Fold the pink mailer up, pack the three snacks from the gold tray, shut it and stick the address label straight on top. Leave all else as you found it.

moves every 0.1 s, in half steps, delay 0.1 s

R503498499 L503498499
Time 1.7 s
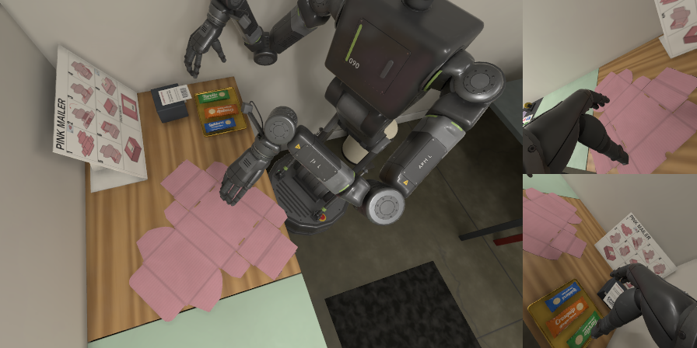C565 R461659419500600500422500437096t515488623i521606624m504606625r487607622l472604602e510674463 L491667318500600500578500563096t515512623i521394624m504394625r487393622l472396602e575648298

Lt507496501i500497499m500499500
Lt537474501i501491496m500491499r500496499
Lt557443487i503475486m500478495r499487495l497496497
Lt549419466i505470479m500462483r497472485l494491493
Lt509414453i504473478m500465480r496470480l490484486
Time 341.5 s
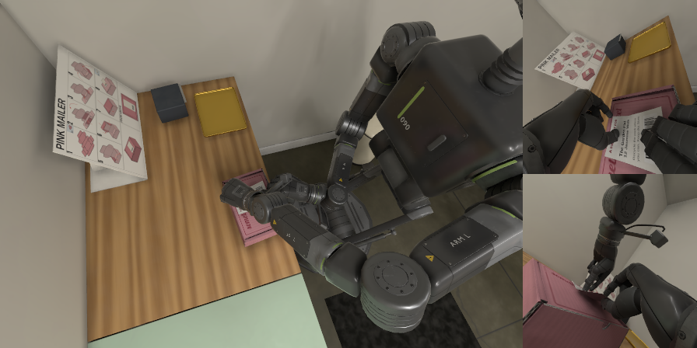C565 R509694321415551516449414502004t517532624i519558625m506544565r490542557l478541551e589692388 L487697319489599509576514437013t514473624i515433625m506456575r490460566l478461560e554614248

Rt498493500m500500506r500499504l501499504
R500500502m500500506r500499506l501499506
R508500506i499500500r500499505 Lt503505501
R516500508m500500503r500498503l501499503
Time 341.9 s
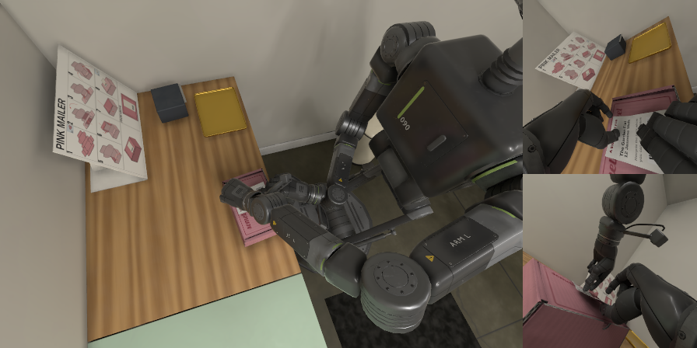C565 R509694321415551516449414502012t517526624i516562625m506544573r490541564l479539558e589692388 L486697318489599509576514437013t515473625i515433625m506456575r490460566l478461560e554614248

R524498509t497500500r500500502l500500501
R528496511t496501500r500500501l500500501
R534498513500500498500t495501500 Lt499505501
R538500513t494501499 Lt497504501
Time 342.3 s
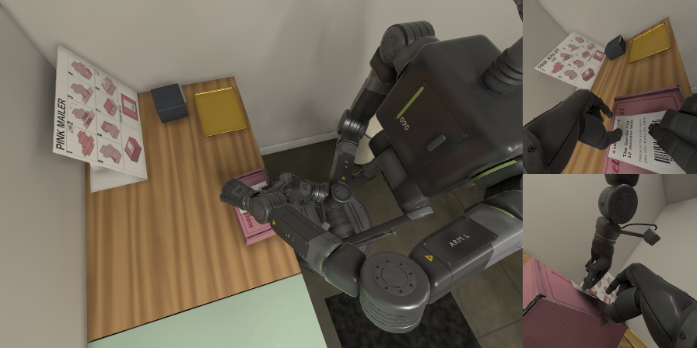C565 R513694324415551516449414502010t519528625i516561625m506544574r490540566l479539559e592692391 L487697319490599510576514437016t521475625i515433625m506456575r490460566l478461559e554614248

R546500515t493501499 Lt494503501
R542502517t500502500 Lt493503501
R524502513t502503500 Lt493503501
Rt502503500 Lt492503501
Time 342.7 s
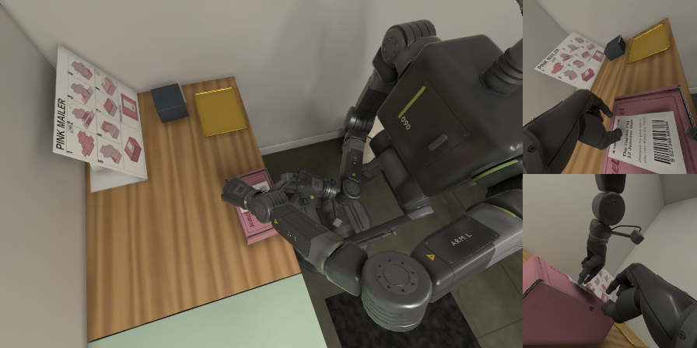C565 R522694327416551516449414502008t514530624i516561625m506544574r490540566l479539560e598692395 L487697319490599509576514437015t519474625i515433625m506456575r490460566l478461559e554614248

hold
Lt491503500
Lt490503500
hold
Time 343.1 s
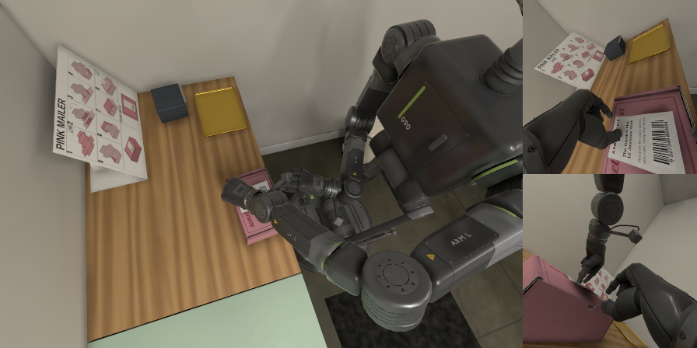C565 R522694327416551516448414502007t515531624i516561625m506544574r490540566l479539560e598692395 L487697320490599510576514437015t518474625i515433625m506456575r490460566l478461559e554614248

R494502498 Lt489502500
R492504496 Lt489502500
R492502496 Lt489502500
Lt488502500
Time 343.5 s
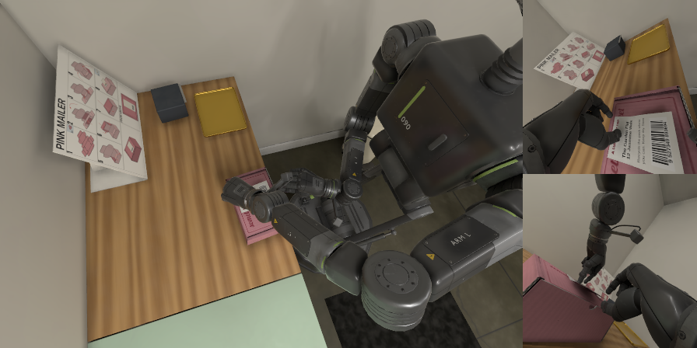C565 R521695326416551516449414502007t515531624i516561625m506544574r490540566l479539560e597692394 L488697320490599510576514437015t517474624i515433625m506456575r490460566l478461559e554614248

hold
Lt488502500
R496502502 Lt488501499
R500510506498488500500 L494526490t487501499
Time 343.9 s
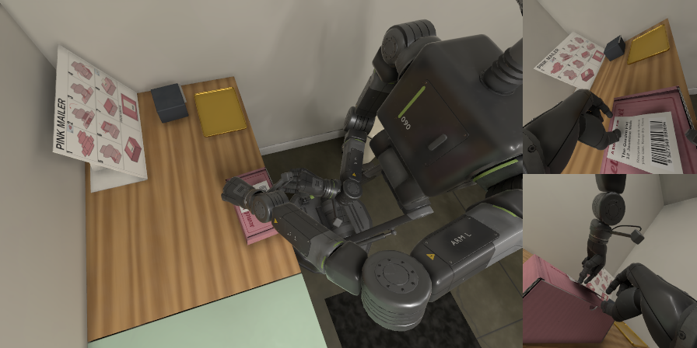C565 R521695326416551516448414502007t515531624i516561625m506544574r490540566l479539560e597692394 L488697320490599510576514437015t517474624i515433625m506456575r490460566l478461559e554614248

R506520510496474500500 L494524492
R510526514494468500500 L496522494
R512526514494466500500 L498520496498502502500t489503500
R512526514494466500500 L500520496t492503500
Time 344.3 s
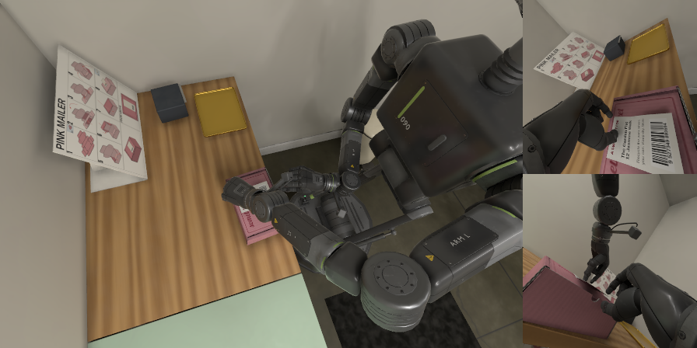C565 R524699328414551497449414494007t515531624i516561625m506544574r490540566l479539560e595691408 L488697320490599509576514437013t511472623i515433625m506456575r490460566l478461559e554615248

R510526514494466500500 L498518496500502502500t494504501
R502532508494478500500 L498518494t496504501
R494540500498490500500 Lt497505501
R488538494500496500500 Lt498505501
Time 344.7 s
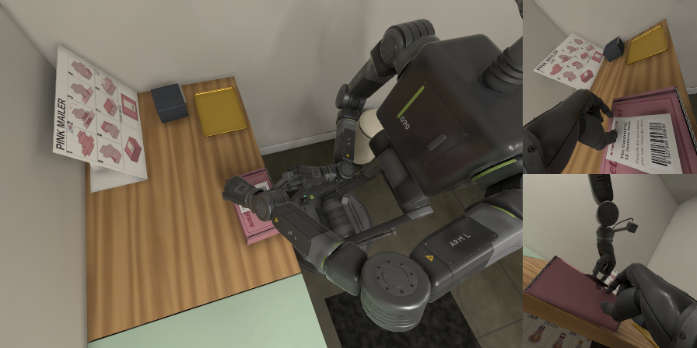C565 R525707329416550481451413488007t515531624i516561625m506544574r490540566l479539560e592688418 L488697321489599509576514436013t510473624i515433625m506456575r490460566l478461559e554615248

R482530492 L500518494t499505501
R486518494 L512520500t500505501
L528518509t501506501
L538518513t504507502
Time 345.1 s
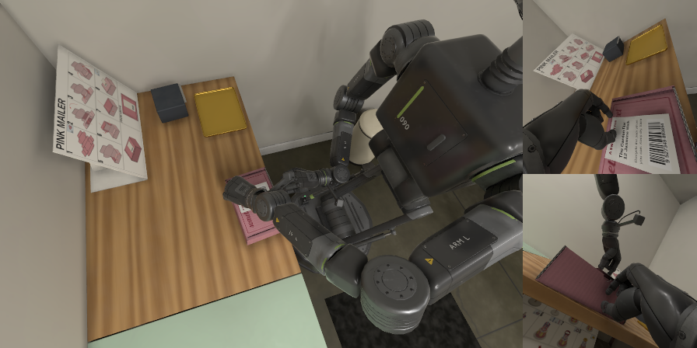C565 R523710328416550480451413488006t515531624i516559625m506544574r490540566l479539560e590689416 L490697321489599509575514436010t506469623i515433625m506456575r490460566l478461559e556617246

Ri499503500 L542516517t508510503
Ri499503501 L542516517t510511503
Ri499504501 L542516517t511511503
L542518515t512512503
